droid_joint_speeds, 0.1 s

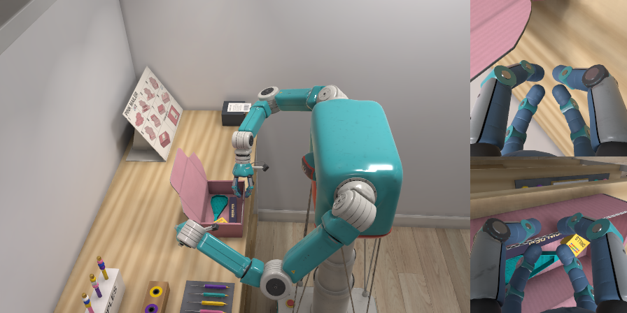R joints 53 49 -62 116 76 -65 27, 378 -94 933, 0 46 -89, 71 62 33, 26, tips 0 -19 123, 20 0 123, 0 20 123, -19 0 123. L joints 39 21 -8 86 60 -88 2, 560 158 984, 25 -63 -74, -84 23 -49, 16, tips 0 15 123, 15 0 123, 0 -15 123, -15 0 123. Torso joints 514. Base. Camera 267 1186 2196, 8 -76 -64, -100 -6 -5

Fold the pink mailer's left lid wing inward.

[-0.08, -0.06, -0.06, -0.11, -0.09, 0.08, -0.08, 0.86, 0.000, 0.021, 0.000, -0.020, 0.000, 0.001, 0.000, -0.019, 0.000, 0.016, 0.000, 0.000, 0.10, -0.08, -0.05, -0.26, -0.05, 0.12, -0.10, 0.88, 0.000, 0.000, 0.000, 0.000, 0.000, 0.000, 0.000, 0.000, 0.000, 0.000, 0.000, 0.000, 0.000, 0.000, 0.000, 0.00]
